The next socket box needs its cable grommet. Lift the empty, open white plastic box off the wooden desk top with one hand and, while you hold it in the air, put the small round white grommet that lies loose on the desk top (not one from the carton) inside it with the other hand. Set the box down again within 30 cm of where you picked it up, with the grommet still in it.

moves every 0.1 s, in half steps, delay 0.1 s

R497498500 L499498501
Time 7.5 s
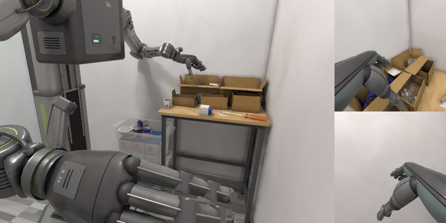C518 R512545304586543528547457423114t518487647i525624648m505625649r485625645l467623622e371528327 L552540583555583489434535433114t518513647i525376648m505376649r485375645l467377622e448509636

Lm500502500
Li498500500m500523498r500513501l500503501
Li495500500m500552482r500549492l502526508
Li494500499m502564454r502570465l507563495
Li495500499m503546449r503558437l509571462
Lm502519464r502527445l506546446
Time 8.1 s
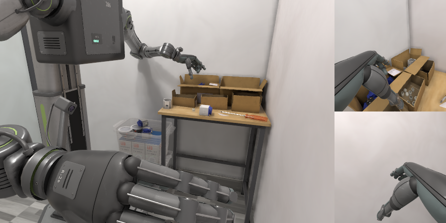C518 R512545304586543528547457423114t518487647i525624648m505625649r485625645l467623622e371528327 L552540583555583489434535433087t518513647i520377648m506439617r486439623l471426626e448509636

Lr501505470l501513457
Lm500501493l500500484
Lm500500495
Ll501500498
hold
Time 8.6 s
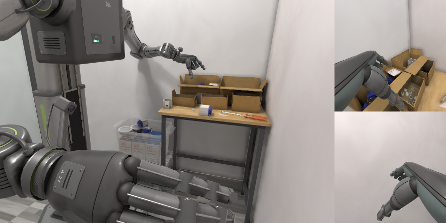C518 R512545304586543528547457423114t518487647i525624648m505625649r485625645l467623622e371528327 L552540583555583489434535433083t518513647i518376647m507448589r488453579l474455575e448509636

hold
Ll501499498
hold
Ll500499499
Ll500500499
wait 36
Ri499500500m500496500
Ri497500500m500472496r500482501l501495503
Ri495500500m501440475r500449490l502468507
Ri494500500m502439452r502427456l508432489
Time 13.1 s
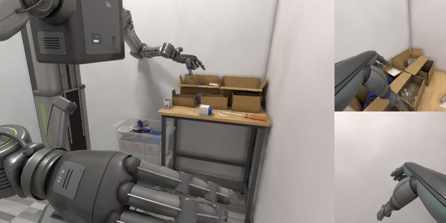C518 R512545304586543528547457423103t518487647i522624648m505592643r485602645l467612627e371528327 L552540583555583489434535433083t518513647i518376647m507448589r488453579l475454571e448509636

Rm502462449r503445438l508431456
Rm502486469r502477448l505460446
Rm501496490l501492461
Rm500498494l500501488
Rr500500498l501500498
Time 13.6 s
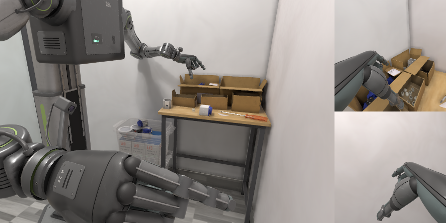C518 R512545304586543528547457423083t518487647i518624648m507552593r488547580l474546574e371528327 L552540583555583489434535433083t518513647i518376647m507448589r488453579l475454571e448509636

Rm500500496l501500498
Rl501501497
Ri500498501l500501497 Li500502501
R503498508501500499500t500503501i500491502 L498502496t500496501i500510502
R511500518506502497500t500507501i500488501 L498508487497498500500t500493501i500513502
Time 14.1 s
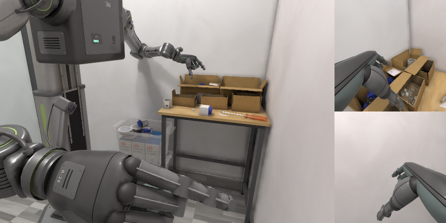C518 R512545304586543528547457423082t518487647i518623648m507552588r488547579l475546571e371528327 L552540583555583489434535433082t518513647i518377648m507448589r488453579l475454571e448509636

R523504534511504494500t500510501i500487500 L500516476493498502500t500490501i500514501
R533506550515508492500t500511500i500490499 L501524466490496502500t500490500i500511500
R548512566521508492500t500510500i500490500 L503530459487496502500t500490500i500510500
R561520578524508495500t500510500i500490501 L501534452486494503500t500490500i500510500
R570528586527504498500t500511500i500489500 L499540445485492505500t500489500i500511500
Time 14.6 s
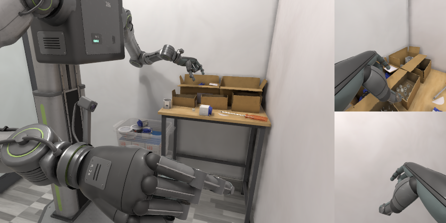C518 R520547315589535529541464416055t518504648i518601649m507552588r488547579l474546571e378541336 L552545575554583485436529429055t518496648i518399650m507448589r488453579l475454571e447527625

R576534589527500503500t500511500i500489500 L496546436483490506500t500489500i500511500
R576538592526494507500t500510500i500489500 L489554433483486509500t500489500i500511500
R576540592525490512500t500510500i500489500 L482560431484482512500t500490500i500505500
R573542592520486513500t500510500i500495500 L472566433485478516500t500490500i500506500
R573540592519482515500t500510500i500495500 L466570439485476519500t500495500i500502500
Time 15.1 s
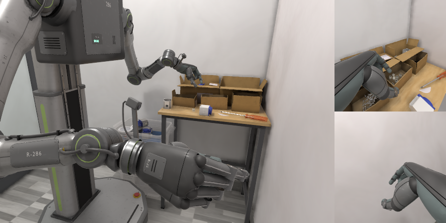C518 R535554332587533536544481412032t518518648i518586649m507552588r488547579l474546571e392555349 L550556563551584481442517421033t518481648i518412650m507448589r488453579l475454571e447550604

R573540595516478515500t500501500 L463570449487474520500t500495499i500510498m500500499r500499499l500499499
R572538596515474514500t501509498i501486497m500500498r500501498l501500498 L460568461489474520500t500501500i500502500m501500500r500499500l500499500
R572538599513470512500t500501500i500499500m500500501r500501500l501500500 L462564470492476517500t500497500m501500500
R571534600513468512500t499504500i499502500m500500501 L468560479495480514500t500496500i500502500m499500500
R569532599512468511500t500506499i500497499m500500499r500500499l500501500 L477554487498482511500t501486498i501512497m499500497r500500497l501500497
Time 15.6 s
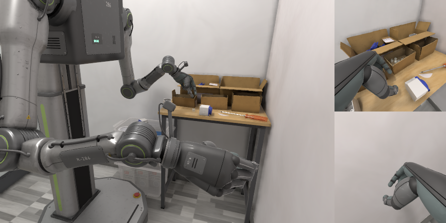C518 R551563354576535555560496420020t518527648i519579649m507552588r488548578l475546570e410563362 L543571553542589482456503410026t518476648i518416649m508448588r488452579l474453571e442567574

R565528598509466511500t499500500i500502500m499500500r500500501l500500501 L487546491498486509500t500499500i500499500m499500500r500501500l501501500
R557526591509468508500t500500501i500503501m500500501 L494538492m500500501
R550522581507470507500t500498501i499505501m500500501r500500501l500500501 L500528494i499492501
R539518566506474505500 L503518497500498500500i499497500
R530512550503480503500 L501508499
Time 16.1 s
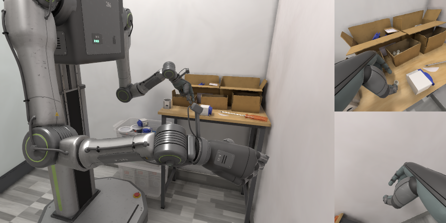C518 R563569375559535573576505436020t518529648i518582649m507552589r488548579l474547571e428564370 L541580551539591484463500407023t518473648i518416649m507448588r488453579l475454571e438571562

R520506532501486501500
R509502517
hold
hold
hold
hold
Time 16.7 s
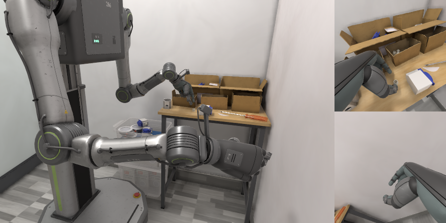C518 R567571380553534578581506442020t518529648i518582649m507552589r488548579l474547571e434563372 L541580551540591484463500407024t518474648i518416649m507448588r488453579l475454571e437571561

hold
R497498500 L497498500
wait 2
L497510503t500496500i500503500
L496524504t500498500i500501500
L500538503t500494499i500505499m500500499r500499499l500499499
L506544500t500498500i500502500m500500501r500499500l500499500
L511542497i500501500m500500501
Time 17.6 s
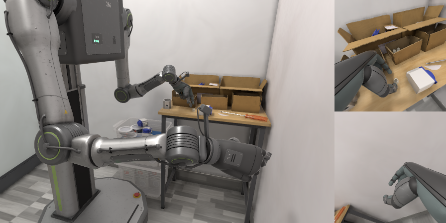C518 R567571380553534578581506442020t518529648i518582649m507552589r488548579l474547571e434563372 L541585552540591484463500407018t518469648i518418649m507449588r488452578l475453570e435571561

L511536497500500500500t500496499i500504499m500500499r500500499l500500499
L508526497t500499500i500502500m500499500r500501500l500501500
L506520497t500498500
L504512498500500500500t499502501i499498501r500500501
Lt500498500i500502500m500500501
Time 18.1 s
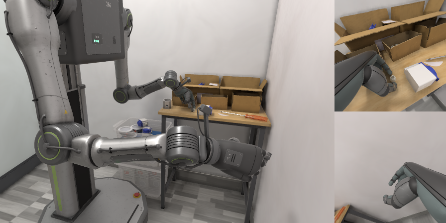C518 R567571380553534578581507442020t518529648i518582649m507552589r488548579l474547571e434563372 L543592551539591484463500407015t518467648i518420649m507448588r488453578l474454571e434572559

L500502500t500497500i500504500
Lt500496500i500505500
Li500504500
Lt500496500i500505500
Li500505500
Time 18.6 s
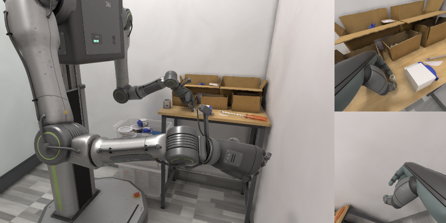C518 R567571380553534578581507442020t518529648i518582649m507552589r488548579l474547571e434563372 L543592551539591484463500407010t518465648i519425649m507448589r488452579l474454571e434572559

Lt499496500i500505500
Lt499495500i500505500
Lt499499500i500501500
Lt500495498i501504498m500500499r500500499
Lt500491497i501508497m500500496r500500497l501499498
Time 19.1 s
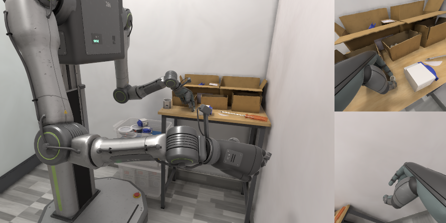C518 R567571380553534578581507442020t518529648i518582649m507552589r488548579l474547571e434563372 L543592551539591484463500407007t518464649i518429650m507448589r488452579l474454571e434572559

R500498506500498500500t500501500i500499500 L499496501t500488497i501510497r500500496l501499497
R502500515503496500500 L493484502500500503500m500500496
R507502525503492500500 L488466495497498503500m500500496r500500496l501499497
R510504534504490498500 L482450484490496505500t501493498i501506498m500500496l501499497
R512504541504488498500 L479444461482496505500t501496499i500504499m500500496r500500497
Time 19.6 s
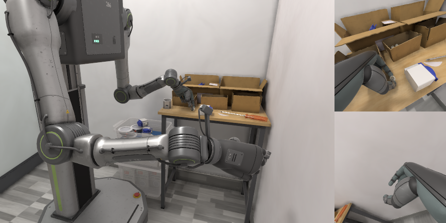C518 R567571383550533580583507445019t518530648i518581649m507552588r488548579l474547571e435563373 L542589550538591484464498407006t518462648i519430649m508448583r488452574l475453567e435572559

R513506548504486498500 L478446436472494507500i501504499m500500496r500499497l500500497
R518506557504482498500 L482456413463494507500t502493498i501505498l500499498
R521508566506478497500 L492466397456494506500t501492498i501507498m500500497r500499498l500499498
R523510573507476495500 L503478388455494505500t501491498i501508498m500499497r499499498l500499498
R523510578507474495500 L515484383452492505500t501491497i501509497r499499498
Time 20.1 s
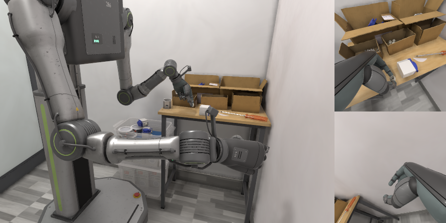C518 R571573395541529587589508456019t518530648i518581649m507552588r488548579l474547571e441563378 L539579534536586465468476408006t518462648i519429649m508447578r489451570l475451563e441573552

R522508580507474495500 L523490380452492505500t501489497i501510497m500499498r499499498l500499498
R520506581507472493500 L533492378452492505500r500499498
R520506581507472493500 L542494378455492505500r500498498
R519504583507472493500 L549494379455490505500
R517504581507472493500 L555496382458490505500
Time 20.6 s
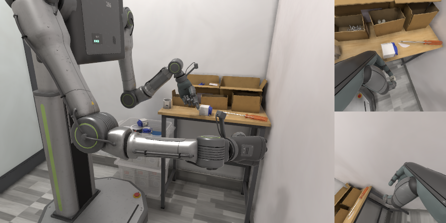C518 R575575412524523594597505475019t518530648i518581649m507552588r488548579l474547571e452560384 L546577507537572441475446420006t518462648i519430649m508446575r488449567l474450561e450573537

R513502580508474491500 L559498383458488505500
R513500580508474491500 L563500384459488506500
R510500580508474491500 L566502387459488506500
R507500578507476490500 L571504391461486507500
R504502569505480491500 L572506395462486509500
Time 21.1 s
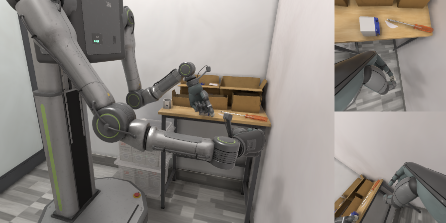C518 R578575431504515599600499496019t518530648i518581649m507552588r488548579l474547571e468553391 L561577480541551424486422439006t518462648i519430649m508446575r488449567l474450561e463571523

R501502561504486493500 L570506404465484508500
R498500552503490497500 L563508417471486508500
R496502545501492499500 L553508434475488507500
R497500538 L542506452480490506500
R497500527 L530504470486492503500
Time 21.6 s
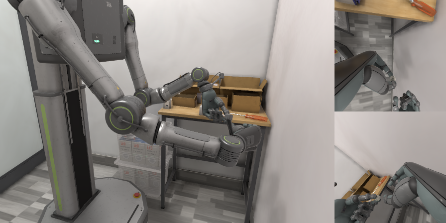C518 R578576442497513599600496504019t518530648i518581649m507552588r488548579l474547571e472550396 L573578463545538419495411455006t518462648i519430649m508446575r488449567l474450561e472568518

R496500516 L516502485
hold
Lt502493498i501506498
R497496500501500499500 L499498499t502496499i501503499m500501501r500500501l500501501
Lm500501502r500501502l501501502
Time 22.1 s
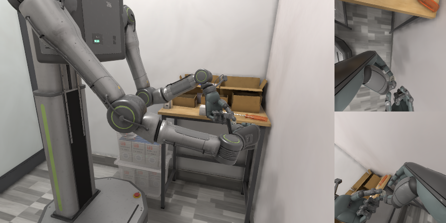C518 R578576444496513599600496504019t518530648i518581649m507552588r488548579l474547571e473550398 L576578460547535419498409459007t519462648i519429649m508446575r488449567l474450561e475566518

Li500504499m500501503r500501503
Ll501501502
hold
hold
hold
R496496502
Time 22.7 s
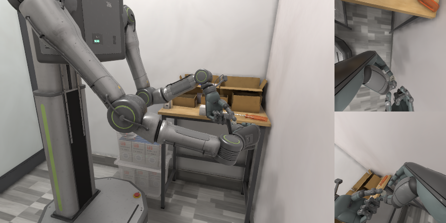C518 R578576444496513599600496504019t518530648i518581649m507552588r488548579l474547571e473549398 L576578460547535419498409459006t519462648i518429649m508447578r488450570l475452563e475566517

hold
hold
hold
R498502514
R498504528 Lt500496499m500500502r500500501l500500501
R499506543
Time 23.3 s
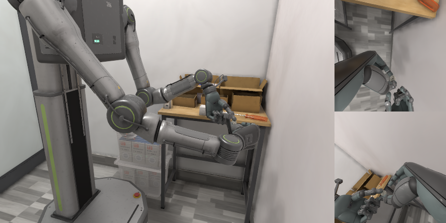C518 R578577446496513599600496504019t518530648i518581649m507552588r488548579l474547571e473550399 L576578460547535419498409459006t519462648i518429649m508447578r488450570l475452563e475566517

R499506545
R499504543
R497504538t500502500
R497502530t500505500i500496500
R497500521t500505500
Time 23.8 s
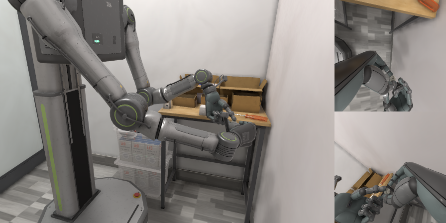C518 R578578454496513599600496504018t518530648i518581649m507552588r488548579l474547571e474550403 L576578460547535419498409459006t519462648i518429649m508447580r488450571l474452564e475566517

R496498513t500505500i500496500
Rt500504500i500496500
Rt500504500i500496500
Rt500504500i500496500
Rt499505500i500495500 Lt499496499i501505498
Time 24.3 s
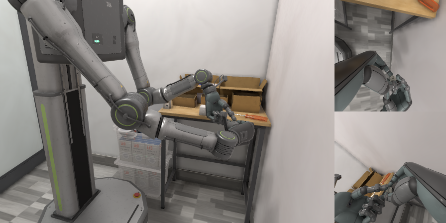C518 R578578457496513599600496504008t518538648i519576649m507552588r488548579l474547571e473550405 L576578460547535419498409459006t519462648i518429649m508447580r488450571l474452564e475566517

Rt500501500i500499500
Rt500504499i500496499m500500499r500500499l501500499
Rt501509497i501492497m500500497r500500496l501500497
Rt501512496i501490497m500500496
Rm500500496r500500496l501500497
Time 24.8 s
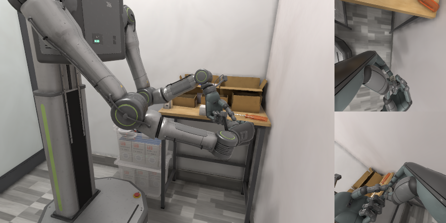C518 R578578457496513599600496504006t518539648i518573649m507552587r488548578l475547570e473550405 L576578460547535419498409459006t518462648i519429649m508447580r488450571l474452564e475566517

Ri502490497m500500496r500500497l501501497 Lt500498500i500502500
Rt501511497m500500496r500500497 L499498501t499500500i500501500
Rm500500496r500500497l500500497 L497496503t500501500i500499500
Rm500500496r500501497l500500497
Lt500501500i500499500
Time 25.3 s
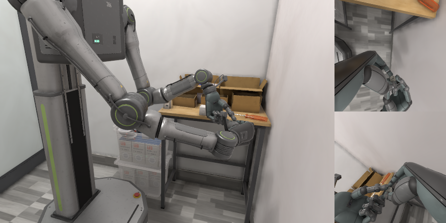C518 R578578457496513599600496504005t518540648i519573649m508552581r488548572l475548565e473550405 L577578460547535419498409459008t518464648i519428649m508447580r488450571l474452564e475566518

Rm500500497r500501497l500501497 Lt500501500i500498500
Rm500500497r500501497 L497498506t500505500i499495500
L495496514t500508500i499490500m500501504r500502503l500501503
Rm500501498r500501498l500501499 L493494531503498497500t500508500i499490500m500501506r500502504l501502503
L489492550503496494500m500500506r500502504l501502504
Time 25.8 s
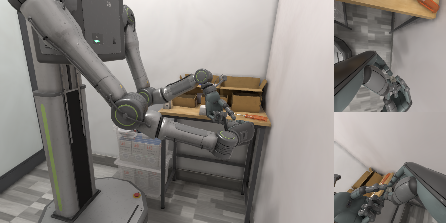C518 R578578456496513599600496504005t518540648i519573649m508552576r488549568l474548562e473550405 L576578461547535419498409459015t518468648i518423649m508448581r488451572l474452565e475567519

R497498500499500499500m500501499r499502499l500501499 L489488571505492488500i500497500r500501503l501501503
L491486592509488481500m499500502r500500503
R497494500 L493480605513484474500t500502500i500498500m499500502l500500502
R499490501497498497500 L490478614517480470500t500505500i500495500r500500502
R499484501494496492500 L488474614518478465500t500509500i500491500m500500501l500499501
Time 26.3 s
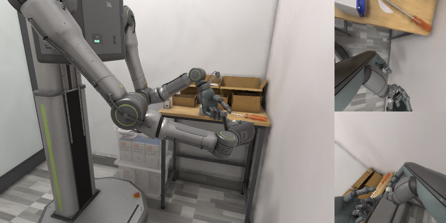C518 R578578457496513599600495504005t518540648i519573649m508553575r488551567l474550560e473550405 L575576477555534424492411454024t518473648i518415649m507448588r488452577l475454570e469570528

R501478501492494485500 L485470611520478464500t500511500i500489500r500500501
R501472501491492481500 L482468605523478464500t500511500i500489500
R503466503489490476500 L476466603524478465500t500511500i500489500
R503460503485488472500 L469464599526478466500t500511500i500489500
R503456503483486468500 L463462599527480465500t500511500i500489500
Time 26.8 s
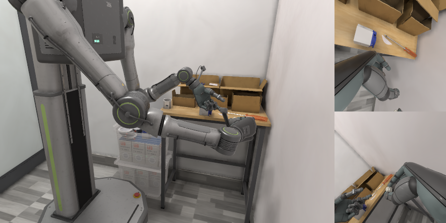C518 R579574457493521598598484510005t518540648i519573649m508553575r488551567l474550560e476547404 L573569504575528440478425438049t518490648i518398649m507448589r488452578l475453571e451573539

R502452504482484464500 L456460595528480466500t500511500i500490500
R502452504480484463500 L449458594530482468500t500508500i500493500
R502452504480484460500 L441458590533482470500
R503454503481484461500 L431460589536484473500
R503456503481482461500 L421464585539484476500
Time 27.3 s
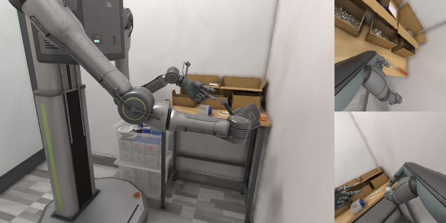C518 R579566458490537592589461525005t518540648i519573649m508553575r488551567l474550560e481543403 L563561525587521455472446420068t518503648i518385649m507448589r488452578l475453571e432574544

R503456503481482461500 L410468583539484479500
R500458503481482461500 L400478579539486484500
R500458503481484461500 L393490575541488491500
R500460503481484461500 L388502571538488500500
R500462503481484461500 L387514564534488507500
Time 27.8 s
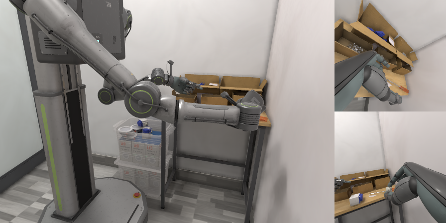C518 R580558458491551586572444540005t518540648i519573649m508553575r488551567l474550560e486539402 L546556541593521468474472407069t518503648i518385649m507448589r488452578l475453571e412570546

R500464503481482461500 L386526558530490512500
R501464501481482461500 L385534554526490516500
R501464501481482461500 L387540551522490520500
R500466503481482461500t502511497 L387542548519490523500
R500468503483482462500 L387544546515490525500
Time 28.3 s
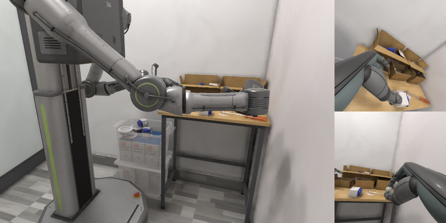C518 R581552458498564577548433557005t518540648i519573649m508553575r488551567l474550560e490533401 L522562555592535481483492402069t518503648i518385649m507448589r488452578l475453571e385560544

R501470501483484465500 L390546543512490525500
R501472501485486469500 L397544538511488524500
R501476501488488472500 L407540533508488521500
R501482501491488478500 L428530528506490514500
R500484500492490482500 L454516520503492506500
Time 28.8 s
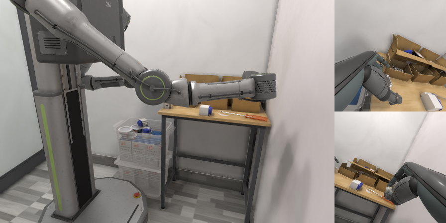C518 R582546459507572569524432569005t519540648i519573649m508553575r488551567l474550560e494529401 L500572564585552492491499400069t518503648i518385649m507448589r488452578l475453571e366547540

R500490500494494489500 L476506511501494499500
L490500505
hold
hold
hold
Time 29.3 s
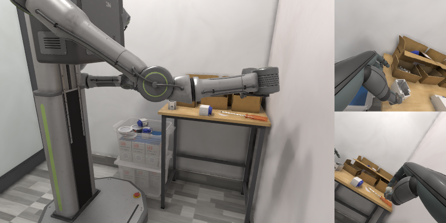C518 R583545458510574566515433573005t519540648i519573649m508553575r488551567l474550560e495527401 L494575567585553496495500400069t518503648i518385649m507448589r488452578l475453571e362543538

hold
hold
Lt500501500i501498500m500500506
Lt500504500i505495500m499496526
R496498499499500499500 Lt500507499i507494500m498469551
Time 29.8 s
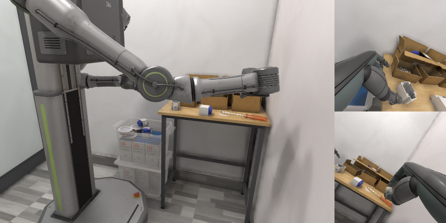C518 R583545459510574566515433573005t519540648i519573649m508553575r488551567l474550560e495527402 L494575567585553496495500400069t518503648i518385649m507448590r488452578l475453571e362543538

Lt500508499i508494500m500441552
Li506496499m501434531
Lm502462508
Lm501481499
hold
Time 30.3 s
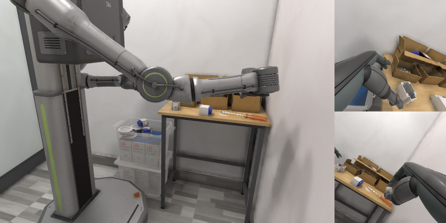C518 R583545458510575566515433573005t519540648i519573649m508553575r488551567l474550560e495527402 L494575567585553496495500400114t518513647i528380650m507382650r488452578l475453571e362543538

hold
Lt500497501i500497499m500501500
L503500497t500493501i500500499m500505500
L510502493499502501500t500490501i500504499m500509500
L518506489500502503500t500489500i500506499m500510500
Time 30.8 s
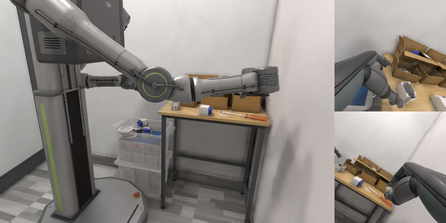C518 R583545458510575566515433573005t519540648i519573649m508553575r488551567l474550560e495527402 L494575567585553496495500400112t518510648i528382650m507378649r488452578l475453571e362543538

L524508486500504506500t500490499i500506498m500511500
L529510483500504506500t500490500i500506499m500511500
L533512482502506507500t500496500m500505500
L537514480500506508500t500497500i500505500m500505500
L542518479500506508500t500498500i500501500m500501500
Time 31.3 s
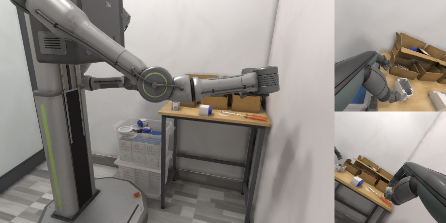C518 R583545458510575566515433573005t519540648i519573649m508553575r488551567l474550560e495527402 L499577564583556494493500400083t518494648i528392649m507394649r488452578l475453571e368548538

L543520480500506508500t500492500i500503500m500503500r500500498l500500499
L542522481500506508500t500499500m500501500r499500500l501500500
L538522483r500500501
L533522487r500500501l500500501
L528520490500502503500
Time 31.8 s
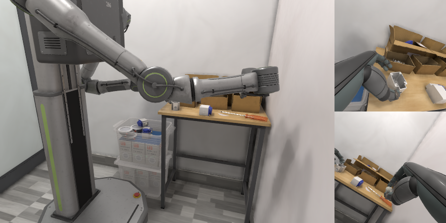C518 R583545458510575566515433573005t519540648i519573649m508553575r488551567l474550560e495527402 L508582560579561491489500401077t518491648i528396649m507396649r488453578l475453571e377555540

L522518493t500498500i500502500m500502500
L515514495t500495500i500505500m500505500
L511512497t500495500i500505500
Lt500495500i500505500m500505500
Lt500496500i500505500m500505500
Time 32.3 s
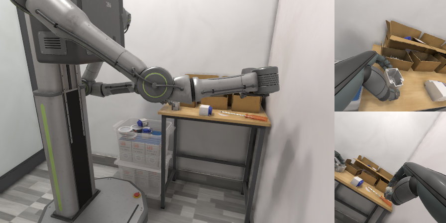C518 R583545458510575566515433573005t519540648i519573649m508553575r488551567l474550560e495527402 L513586559578562490488500401070t518488648i528400649m507400649r488452579l474453571e382558541

Lt500496500i500505500m500505500
Lt500496500i500505500m500505500
Lt500499500i501500500m501500500
Lt500493500i500502500m500502500r500500499l501500499
Lt500486499i500505500m500505499r500500496l501500497
Lt501483498i499508499m500507498
